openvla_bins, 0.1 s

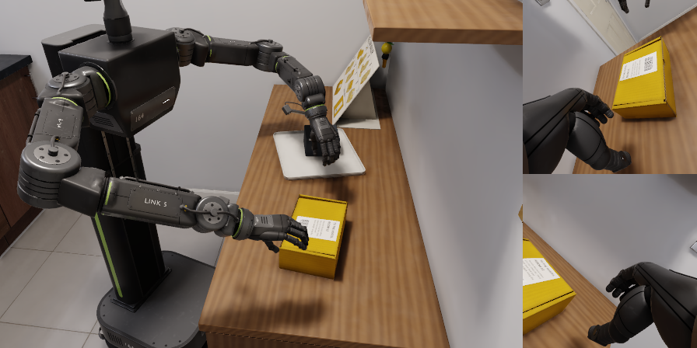R 60 151 905, 45 67 59, 89 -41 -22, 51, tips 13 7 105, 18 70 105, 4 71 105, -10 71 103, -23 73 92. L 173 -49 1211, 6 85 53, -38 -47 80, 51, tips 13 -8 104, 17 -71 105, 3 -71 105, -10 -71 102, -23 -73 92. Base. Camera 801, -2 -83 -56

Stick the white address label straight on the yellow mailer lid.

done
